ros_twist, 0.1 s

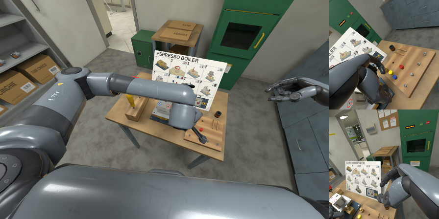R 431 -365 1128, 10 76 -65, 99 -13 0, 8, tips 17 29 123, 25 63 125, 6 44 75, -13 40 66. L 370 -96 953, 2 4 -100, -81 59 1, 15, tips 17 -24 108, 26 -68 109, 6 -44 75, -13 -40 67. Base. Head 5 56. Camera 121 6 1435, 56 5 -83, 9 -100 0

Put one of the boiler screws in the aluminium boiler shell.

right_twist: {linear: {x: 0.000, y: 0.000, z: 0.000}, angular: {x: 0.00, y: 0.00, z: 0.00}}
right_gripper: {position: 0.008}
right_thumb: {thumb_x: 0.000, thumb_y: 0.000, thumb_z: 0.000}
right_index: {index_x: 0.000, index_y: 0.000, index_z: 0.000}
right_middle: {middle_x: 0.000, middle_y: 0.000, middle_z: 0.000}
right_ring: {ring_x: 0.000, ring_y: 0.000, ring_z: 0.000}
left_twist: {linear: {x: -0.036, y: -0.042, z: -0.124}, angular: {x: 0.18, y: -0.12, z: -0.19}}
left_gripper: {position: 0.013}
left_thumb: {thumb_x: 0.001, thumb_y: -0.012, thumb_z: -0.001}
left_index: {index_x: 0.000, index_y: 0.000, index_z: 0.000}
left_middle: {middle_x: 0.000, middle_y: 0.000, middle_z: 0.000}
left_ring: {ring_x: 0.000, ring_y: 0.000, ring_z: 0.000}
cmd_vel: {linear: {x: 0.000, y: 0.000}, angular: {z: 0.00}}
head: {pan: 0.00, tilt: 0.00}
